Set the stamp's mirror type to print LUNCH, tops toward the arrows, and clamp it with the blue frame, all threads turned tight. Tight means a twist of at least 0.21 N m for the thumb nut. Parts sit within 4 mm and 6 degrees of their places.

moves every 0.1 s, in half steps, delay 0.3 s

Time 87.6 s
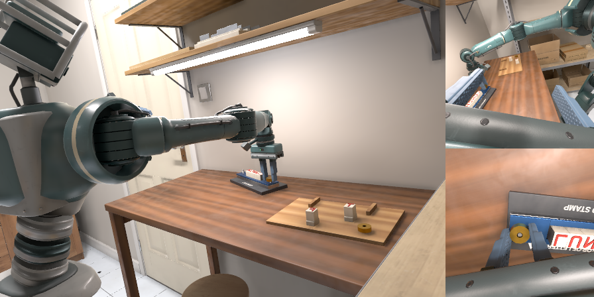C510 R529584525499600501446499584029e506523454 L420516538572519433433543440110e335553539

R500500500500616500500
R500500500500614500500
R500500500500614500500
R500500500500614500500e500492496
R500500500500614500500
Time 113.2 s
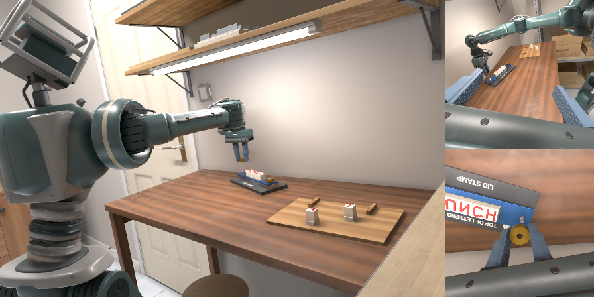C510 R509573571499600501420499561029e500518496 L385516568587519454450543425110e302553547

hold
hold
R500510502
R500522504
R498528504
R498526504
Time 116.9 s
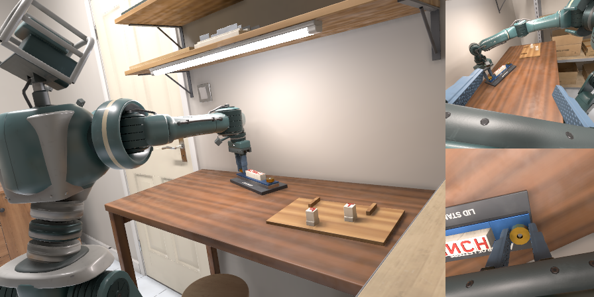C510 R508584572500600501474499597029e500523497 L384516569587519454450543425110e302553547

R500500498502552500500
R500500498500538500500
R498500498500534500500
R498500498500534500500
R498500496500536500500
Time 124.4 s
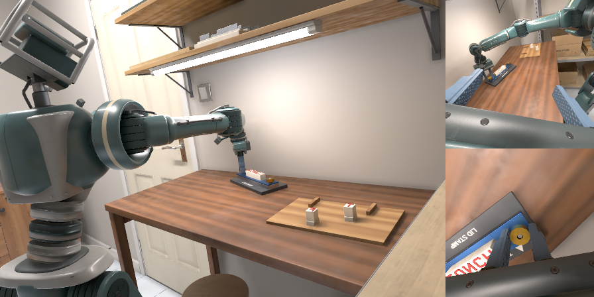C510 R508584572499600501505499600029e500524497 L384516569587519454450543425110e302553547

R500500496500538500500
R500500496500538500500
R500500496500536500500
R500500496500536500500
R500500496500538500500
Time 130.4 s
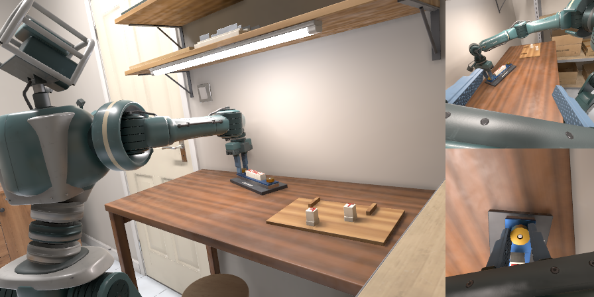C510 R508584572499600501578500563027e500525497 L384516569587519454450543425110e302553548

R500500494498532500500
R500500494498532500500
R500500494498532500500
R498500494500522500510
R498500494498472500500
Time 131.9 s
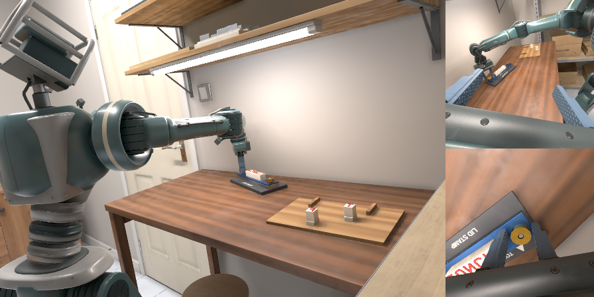C510 R508584571500600501477499597037e500525497 L384516569587519454450543425110e302553548

R500500500498402500488
R500500500500478500500
R500500500500562500500
R500500500500604500500
R500500500502614500496
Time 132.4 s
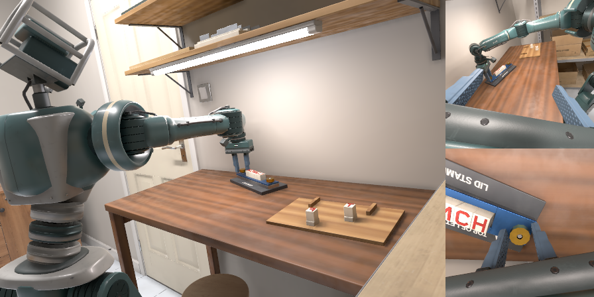C510 R508584571500600501415499553028e500524497 L384516569587519454450543425110e302553548

R500500500502614500500
R500500500500610500500
R500500498500584500500
R502500498500556500500
R502500498500542500500
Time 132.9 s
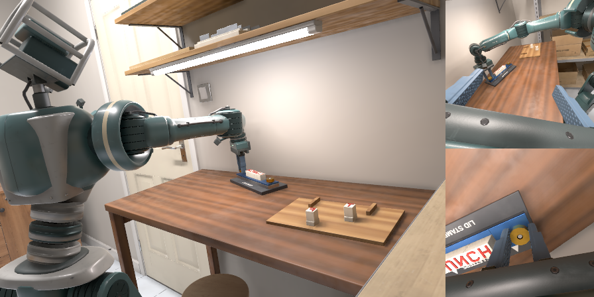C510 R508584572500600501488499599027e500525497 L384516569587519454450543425110e302553548

R502500498500538500500
R500500496500538500500
R500500496500538500500
R500500496500538500500e502494500
R500500496500538500500
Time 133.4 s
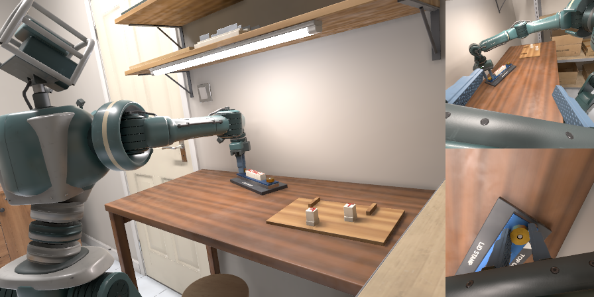C510 R508585572499600501536500593027e499525497 L384516569587519454450543425110e302553548

R500500496500538500500
R500500496500536500500
R500500496500538500500
R500500496500538500500
R500500494500538500500
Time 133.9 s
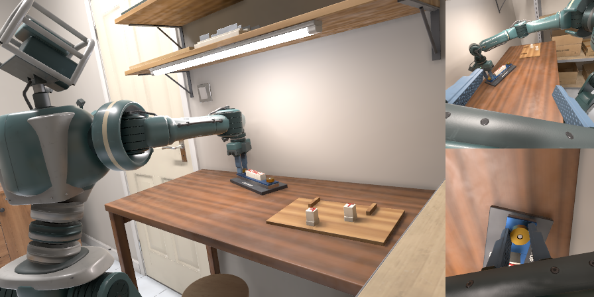C510 R508585572499600501566500575027e500525497 L384516569587519454450543425110e302553548

R500500494500538500500
R500500494498538500500
R500500494498538500500
R500500494498538500500
R498500494498526500510
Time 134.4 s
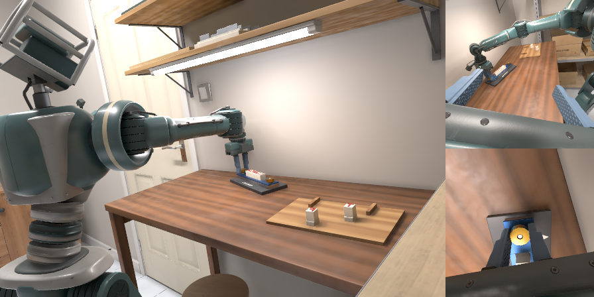C510 R508585572499600502589500545027e500525497 L384516569587519454450543425110e302553548

R498500494498474500500
R498500496498420500500
R500500500498390500500
R500500502498386500500
R500500500500384500500
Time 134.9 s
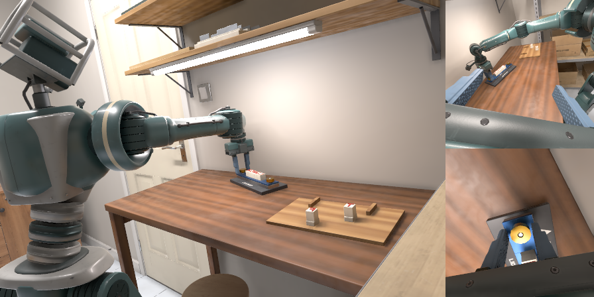C510 R508585571499600501585500553037e500525497 L384516569587519454450543425110e302553548

R500500500500384500500
R500500500500384500500
R500500500498392500500
R500500500498418500500
R500500500500444500500
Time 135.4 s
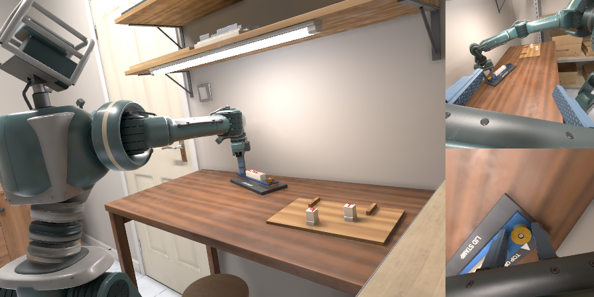C510 R508585571499600501496499600037e500525497 L384516569587519454450543425110e302553548

R500500500500458500500
R500500500500462500500
R500500500500462500500
R500500500500458500500
R500500500500432500500
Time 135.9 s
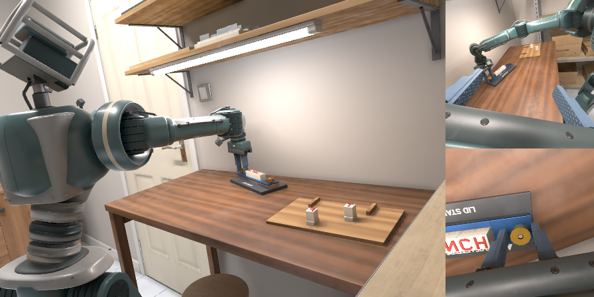C510 R508585571500600501445499583037e500525497 L384516569587519454450543425110e302553548

R500500500498412500500
R500500500498434500500
hold
R500500500500496500500
hold
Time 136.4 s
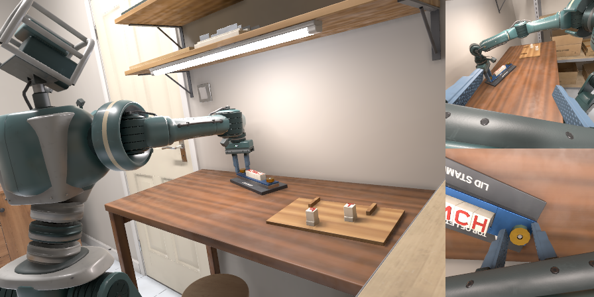C510 R508585571499600500409499541037e500525497 L384516569587519454450543425110e302553548

R500500500500508500488
R500500500502546500500
R500500500502588500500
R500500500500610500496
R500500500500616500500e498496502
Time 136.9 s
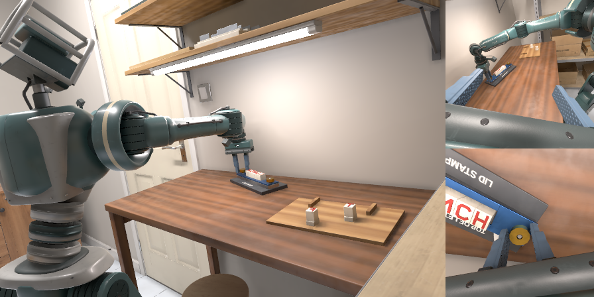C510 R508585571499600501414499551028e500525497 L384516569587519454450543425110e302553548

R500500500502616500500
R500500498502608500500
R500500498500584500500
R500500498500556500500
R500500498500542500500
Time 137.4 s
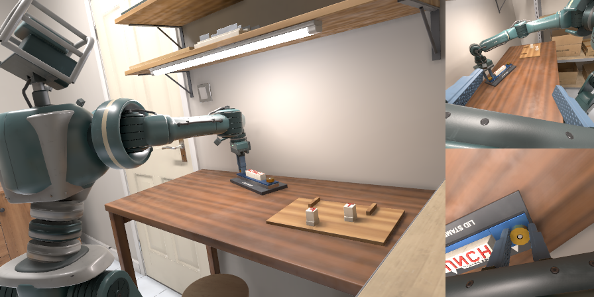C510 R508585572500600501497499600027e500525497 L384516569587519454450543425110e302553547

R500500498500538500500
R500500496500538500500
R500500496500538500500
R500500496500538500500
R500500496500538500500
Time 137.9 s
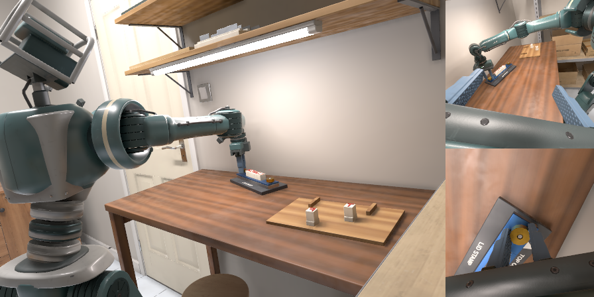C510 R508585572500600501539500592027e499525497 L384516569587519454450543425110e302553547

R500500496500538500500
R500500496500538500500
R500500496500538500500
R500500496500542500500
R500500496500568500500
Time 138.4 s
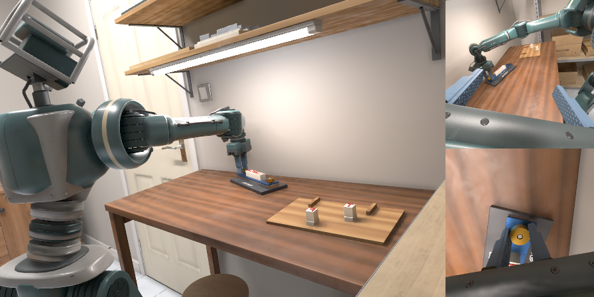C510 R508585572499600501568500573027e499525497 L384516569587519454450543425110e302553547

R500500496500582500510
R500500496500520500500
R500498496500438500500
R500500500500394500500
R500500500500386500500
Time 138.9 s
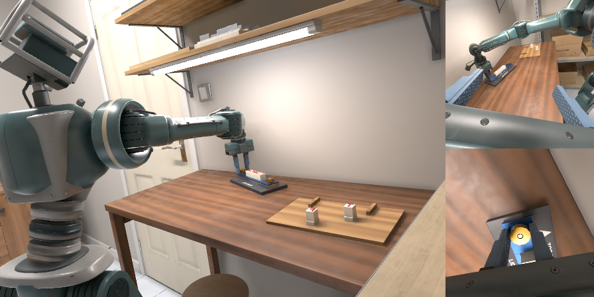C510 R508585571499600500593501538037e499526497 L384516569587519454450543425110e302553547

R500500500500384500500
R500498500500384500500
R498500502500386500500
R500500500498386500500
R500500500498384500500
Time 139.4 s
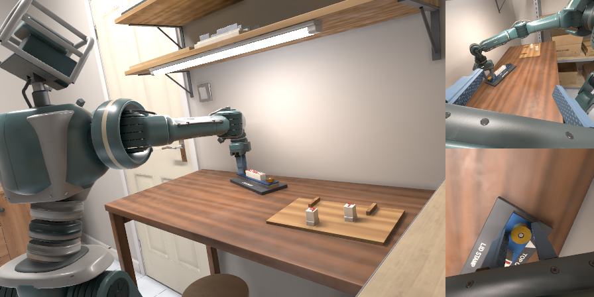C510 R508585571499600501517499599037e500525497 L384516569587519454450543425110e302553547

R500500500500386500500
R500500500500386500500
R500500500498400500488
R500500500500478500500
R500500500500562500500e502492498
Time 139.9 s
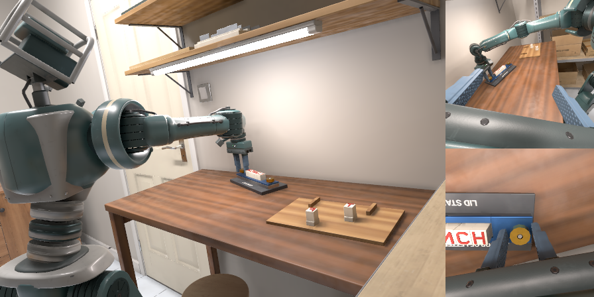C510 R508585571499600501431499572037e500525497 L384516569587519454450543425110e302553547

R500500500500606500500
R500500500500614500500
R500500500500614500495
R500500498502610500500
R500500498502584500500
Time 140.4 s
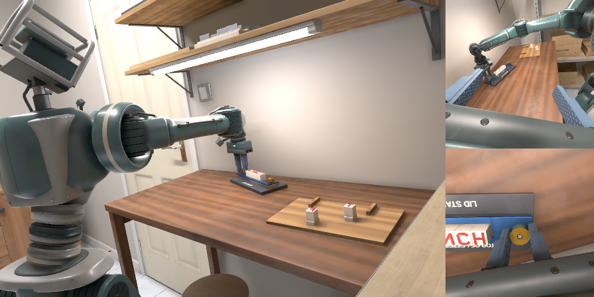C510 R508585572499600501458499591028e500524497 L384516569587519454450543425110e303554548

R500500498500556500500
R500500498500542500500
R500500498500538500500
R500500496500538500500
R500500496500538500500
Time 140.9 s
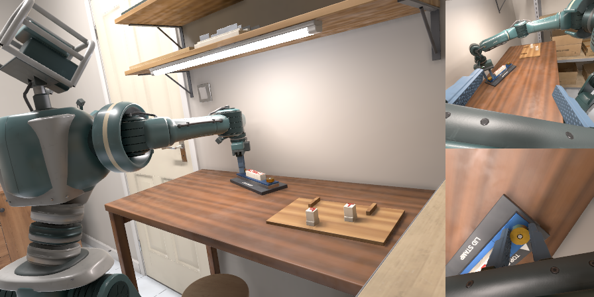C510 R508585572499600501526499597028e500524497 L384516569587519454450543425110e303554548

R500500496500538500500
R500500496498538500500
R500500496498538500500
R498500498500538500500
R498500496500536500500
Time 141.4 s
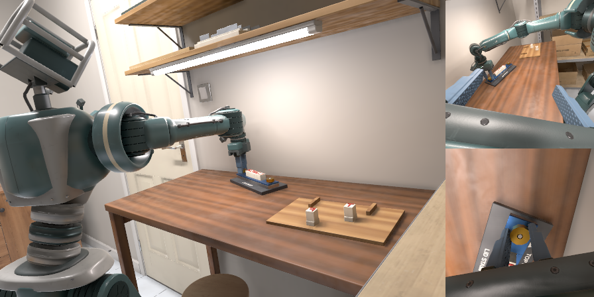C510 R508585572499600501558499582028e500525497 L384516569587519454450543425110e303554548

R498500496500542500500
R498500496500568500500
R498500496500582500510
R498500496500518500500
R498500498500436500500
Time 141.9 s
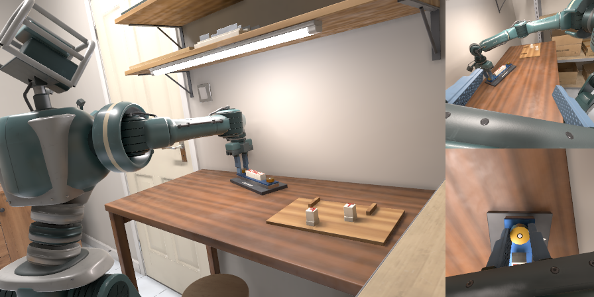C510 R508585572500600501582500557027e500525497 L384516569587519454450543425110e303554548

R500500500498396500500
R502502502498386500500
R500500502500386500500
R500500500500390500500
R500500498498416500500
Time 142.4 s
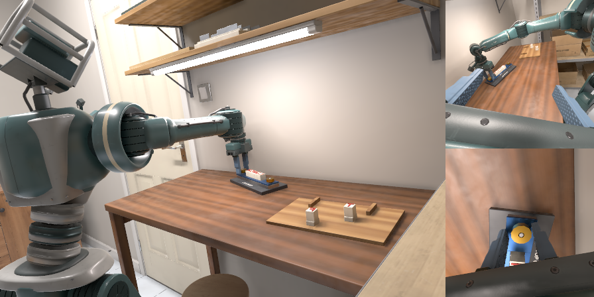C510 R508585571500600501565500576037e500525497 L384516569587519454450543425110e303554548

R500500500498444500500
R500500502500458500500
R500500500500462500500
R500500500500464500500
R500500500500458500500
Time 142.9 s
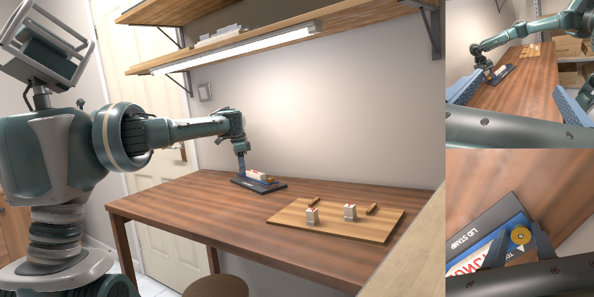C510 R508585572499600501490499599037e500525497 L384516569587519454450543425110e303554548

R500500500500432500500
R500500500500404500500
R500500500498390500500
R500500500498402500488
R500500500500478500500e500492500
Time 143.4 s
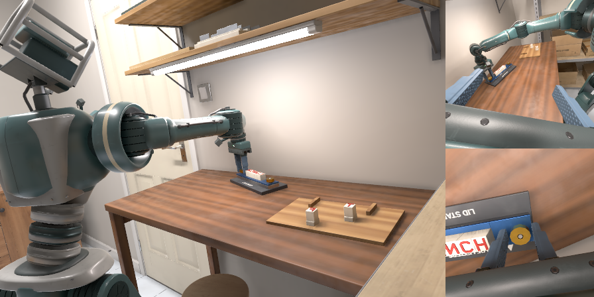C510 R508585571500600501447499585037e500525497 L384516569587519454450543425110e303554548

R500500500502562500500
R500500500500606500500
R500500500500614500500
R500500500500614500495
R500500498502614500500
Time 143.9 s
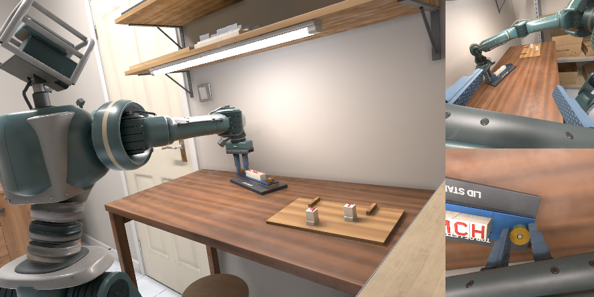C510 R508585572500600501432499574029e500524497 L384516569587519454450543425110e302553548

R500500498502616500500
R500500498502612500500
R500500498500584500500
R500500498500554500500
R500500496500542500500
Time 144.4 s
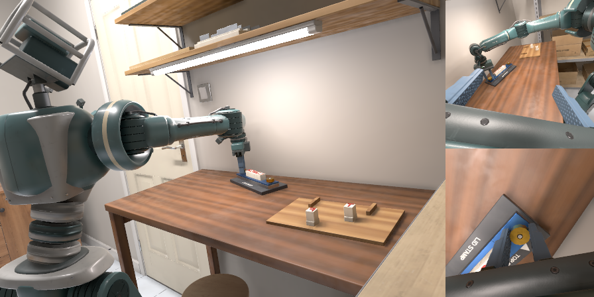C510 R508585572499600501539499592028e500525497 L384516569587519454450543425110e302553548

R500500496500538500500
R500500496500538500500
R500500496500538500500
R500500496500538500500
R500500496498538500500
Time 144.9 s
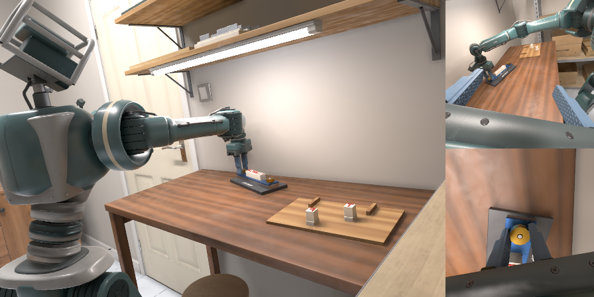C510 R508585572499600501573500568028e500525497 L384516569587519454450543425110e302553548

R498500496498538500500
R498500496500538500500
R498500496500536500500
R498500496500526500510
R498500498498476500509
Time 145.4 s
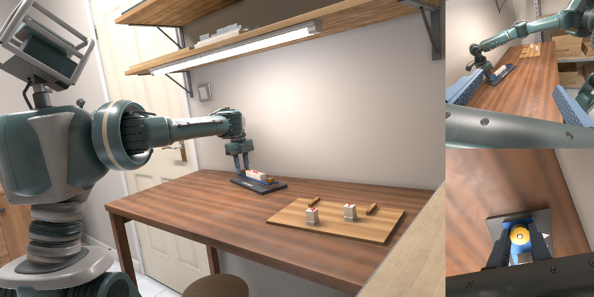C510 R508585572500600501592500539028e500525497 L384516569587519454450543425110e302553548

R500500500498420500500
R500500500500390500500
R500500500500386500500
R500500500498386500500
R500500500498392500500
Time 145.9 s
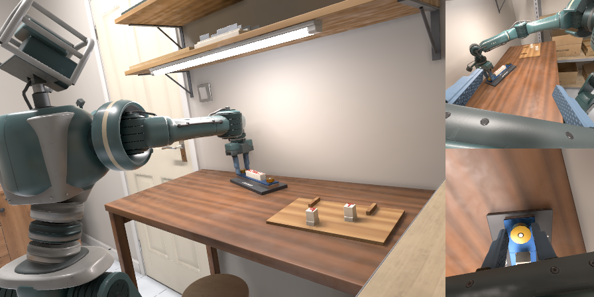C510 R508585571500600501572500569037e500525497 L384516569587519454450543425110e302553548

R500500500500416500500
R500498500500444500500
R500500500500458500500
R500500502500462500500
R500500500500462500500
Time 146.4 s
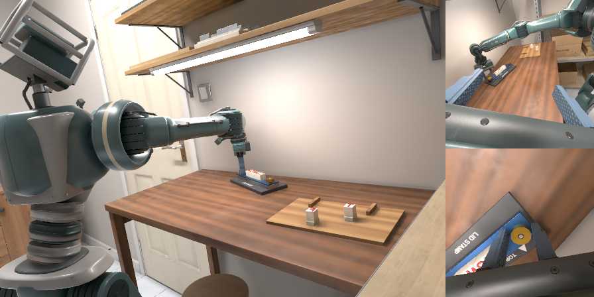C510 R508585571500600501501499600037e500525497 L384516569587519454450543425110e302553548

R500500500498458500500
R500500500498432500500
R500500500500404500500
R500500500500388500500
R500500500498394500500
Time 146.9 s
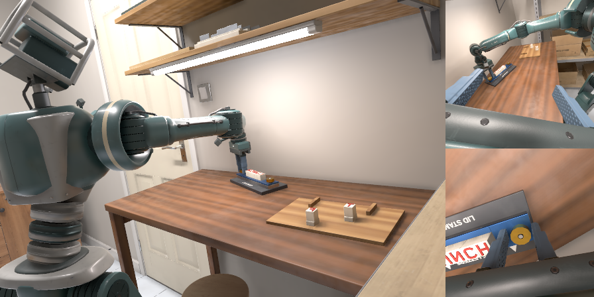C510 R508585571500600501463499593037e500525497 L384516569587519454450543425110e302553548

R500500500498432500500
R500500500500474500500
hold
hold
R500500500500542500488e500494502
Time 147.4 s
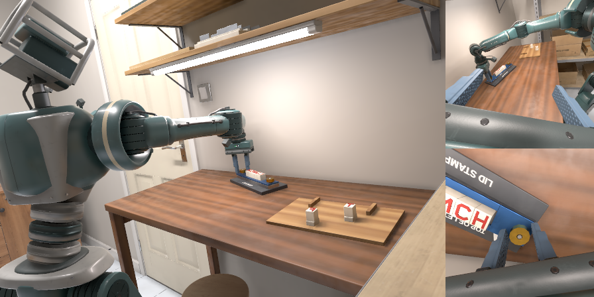C510 R508585571500600501408499538037e500525497 L384516569587519454450543425110e302553548

R500500500500582500500
R500498500500598500500
R500498500502596500500
R500498500502598500500
R500498500502594500496
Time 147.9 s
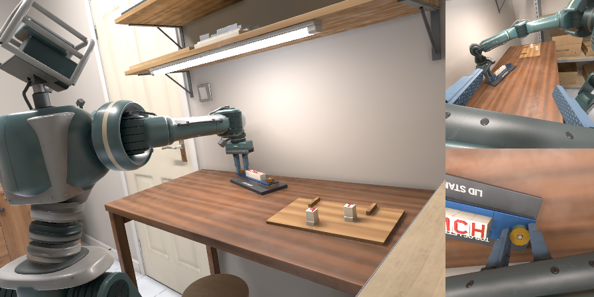C510 R508585571499600500434499575028e500525497 L384516569587519454450543425110e302553548

R500500498500574500500
R500498498500548500500
R502498498500536500500
R502498498500532500500
R502498498500532500500
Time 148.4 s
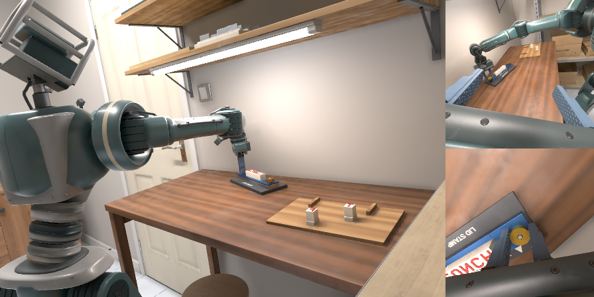C510 R508585572499600501500499600028e500525497 L384516569587519454450543425110e302553548

R502498498500534500500
R502498498500534500500
R502498496500532500500
R500498496500532500500
R500498496500532500500
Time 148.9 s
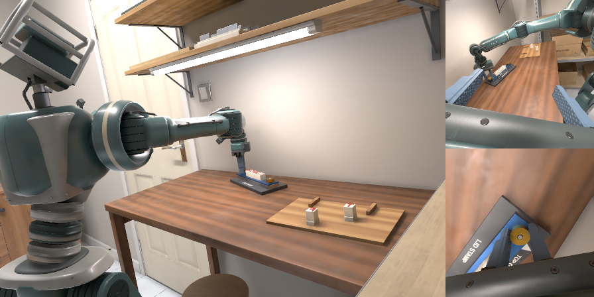C510 R508585572499600501530499595028e500525497 L384516569587519454450543425110e302553548

R500498498500532500500
R500498496500532500500
R500498496500532500500
R500498496500532500500
R500498496500532500500
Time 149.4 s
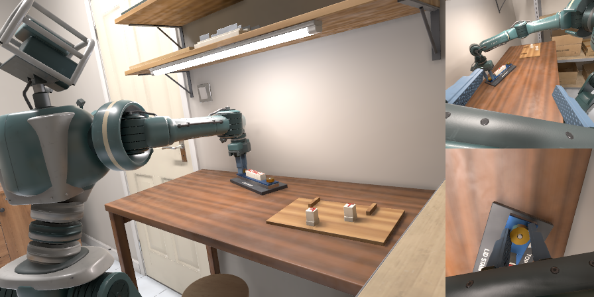C510 R508585572499600501556500583027e500525497 L384516569587519454450543425110e302553548

R498498496500532500500
R498498496498532500500
R498498496498536500500
R498498496500560500500
R498498496500574500510e502494498
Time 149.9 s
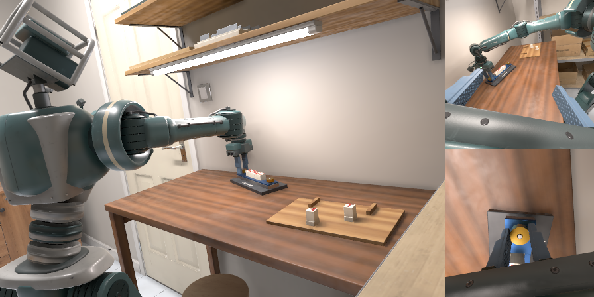C510 R508585572499600501576500565027e500525497 L384516569587519454450543425110e302553548

R498498496500538500500
R498498498500492500500
R500502500498468500500
R500502500498462500500
R500500500500460500500
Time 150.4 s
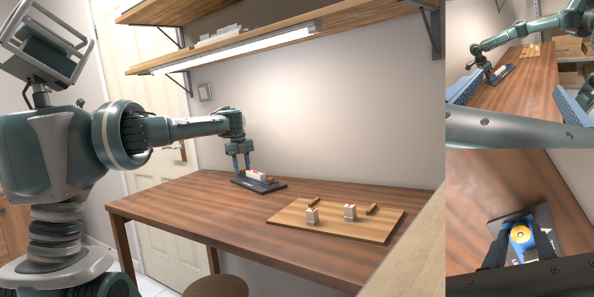C510 R508585571499600501594500533037e500525497 L384516569587519454450543425110e302553548

R500498500500456500500
R500500500500432500500
R500500500500408500500
R500500500500420500500
R500500500500444500500
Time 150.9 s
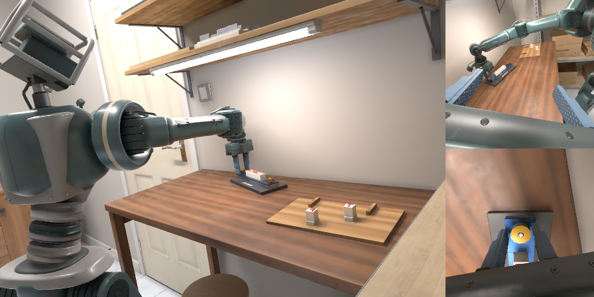C510 R508585571499600501571500570037e500525497 L384516569587519454450543425110e302553548

R500500500500460500500
R500500500498462500500
R500500500498462500500
R500500500500458500500
R500500500500432500500
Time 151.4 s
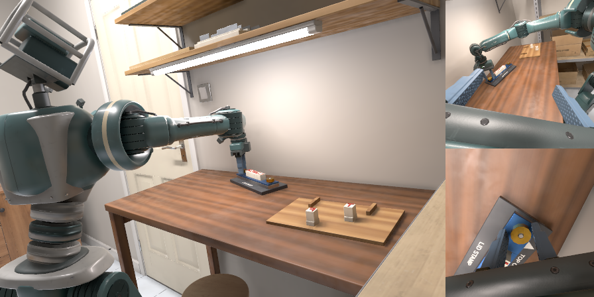C510 R508585571499600501525499597037e500525497 L384516569587519454450543425110e302553548

R500500500500404500500
R500500500500390500500
R500500500500384500500
R500500500498384500500
R500500500498402500488
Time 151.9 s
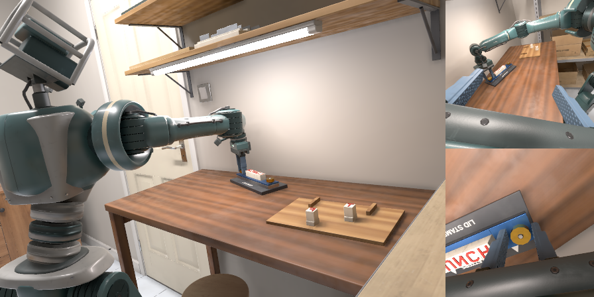C510 R508585571499600501457499590037e500525497 L384516569587519454450543425110e302553548

R500500500500480500500
R500500500500562500500
R500500500500606500500
R500500500500614500500
R500500500502614500496
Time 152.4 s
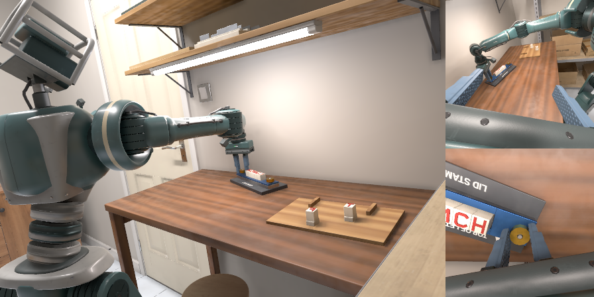C510 R508585571499600501425499567028e500525497 L384516569587519454450543425110e302553548

R500500500502610500500
R500500498500584500500
R500500498500556500500e502492498
R500500498500542500500
R500500498500538500500
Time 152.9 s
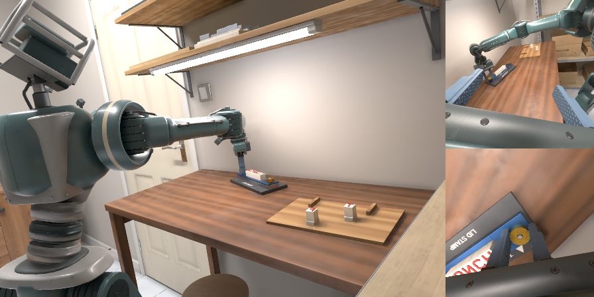C510 R508585572499600501511499599028e500525497 L384516569587519454450543425110e302553548

R500500496500538500500
R500500496500538500500
R500500496500536500500
R500500496498538500500
R500500496498538500500
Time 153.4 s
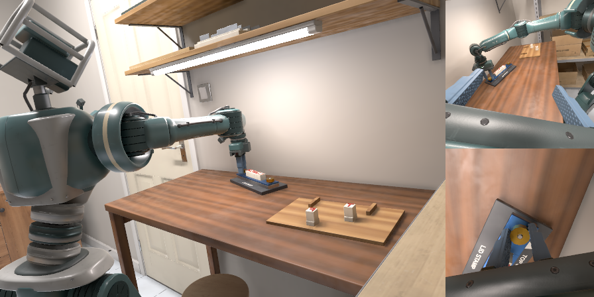C510 R508585572499600501546499589028e500525497 L384516569587519454450543425110e303554548

R498500498500538500500
R498500496500538500500
R498500496500542500500
R498500496500568500500
R498500496500586500510
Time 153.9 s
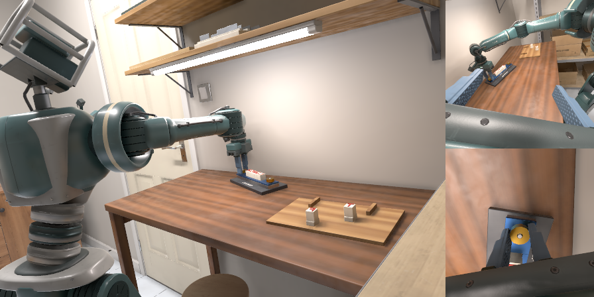C510 R508585572499600501574500568028e500525497 L384516569587519454450543425110e303554548

R498500496498550500500
R498500498498496500500
R500500500500468500500
R500500500500462500500
R500500500500460500500
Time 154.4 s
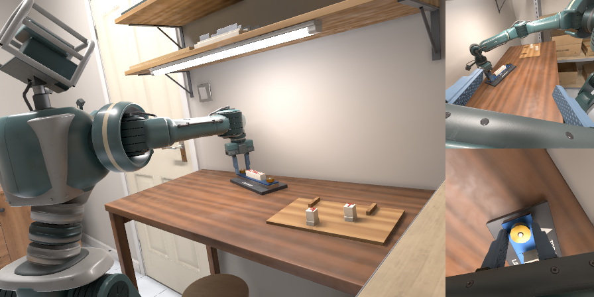C510 R508585571499600500594500533038e500525497 L384516569587519454450543425110e303554548

R500500500500456500500
R500500500500432500500
R500500500500410500500
R500500500500420500500
R500500500500444500500
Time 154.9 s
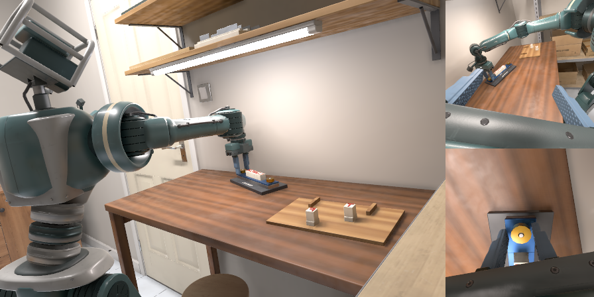C510 R508585571499600501571500570038e500525497 L384516569587519454450543425110e303554548

R502500500498458500500
R502500500498462500500
R500500500500464500500
R498500500500458500500
R500500500500432500500
